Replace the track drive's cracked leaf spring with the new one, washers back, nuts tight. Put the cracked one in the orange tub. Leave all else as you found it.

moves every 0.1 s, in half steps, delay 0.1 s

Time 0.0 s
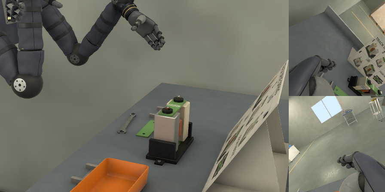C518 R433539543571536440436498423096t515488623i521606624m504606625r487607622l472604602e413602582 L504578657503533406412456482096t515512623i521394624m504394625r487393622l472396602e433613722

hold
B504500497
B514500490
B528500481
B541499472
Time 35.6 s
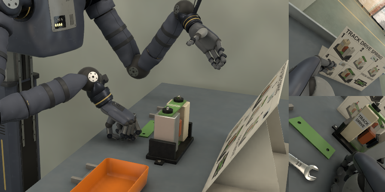C518 R486645575499600500598501481013t518527607i518565608m506544567r490541558l478540552e397608533 L548578597478533408410456506096t515512623i521394624m504394625r487393622l472396602e497613679

Ri499502500m500500504r500501504l500501504
Rm500500503r500500504l501499504
Ri499500500m500500502l501499504
Ri500499500r500500502
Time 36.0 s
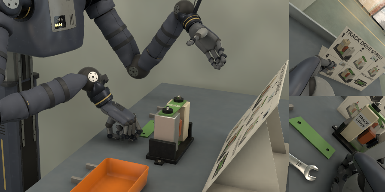C518 R486645575499600500598501481013t518528606i517569608m506543573r490541563l478540557e397608533 L548578597478533408410456506096t515512623i521394624m504394625r487393622l472396602e497613679

Ri500498500
Rr500499501
R500486500500500498500r500499501
R502458500501500496500t500503499i500497499m500500498r500500499l500501499
R512432501498500489500t500505498i501496498m500500497r500500497l501500497e519488488
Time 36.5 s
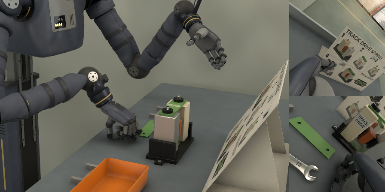C518 R486644575500600500598500481012t518528606i517567608m506543574r490540566l479539560e397608533 L549578597478533408410456506096t515512623i521394624m504394625r487393622l472396602e497613679

R524418503498500481500t500499500i500500501m500500501r500500501l500500501e523490489
R532412503497500475500i500501501l500500501e526494493
R536410504497500477500t500497501e535494498
R542410503498500483500e553490500
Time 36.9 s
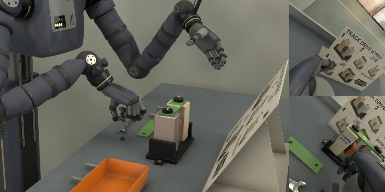C518 R491627575513599498597487481010t518529606i518566608m506543574r490540566l479539559e401606531 L549578597478533408410456506096t515512623i521394624m504394625r487393622l472396602e497613679

R551414503500500492500
R559422501500500500500
R570432497500500508500
R583446494503500515500
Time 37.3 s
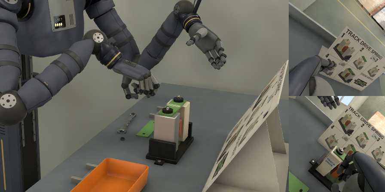C518 R502609575520598498596480481011t518528606i518566608m506543574r490540566l479539559e416603532 L548578597478533408410456506096t515512623i521394624m504394625r487393622l472396602e497613679

R593464488503500521500
R589490487501500523500
R574518488502500519500
R551536493501500513500
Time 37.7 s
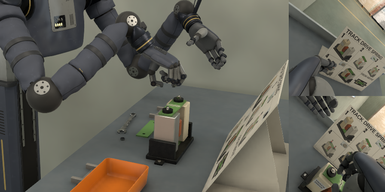C518 R520601574505600499598495481011t518528606i518566608m506543574r490540566l479539559e438595537 L549578597478533408410456506096t515512623i521394624m504394625r487393622l472396602e496613679

R521540497
R504532499
hold
hold
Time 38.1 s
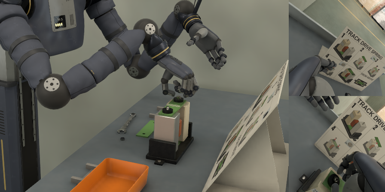C518 R527608573499600500598501481011t518528606i518566608m506543574r490540566l479539559e441595539 L549578597478533408410456506096t515512623i521394624m504394625r487393622l472396602e497613679

hold
R489502485t500501500
R479502477t500503499i500498499m500500499r500500499
R483500494t500502500i500498500m500501500r499500500
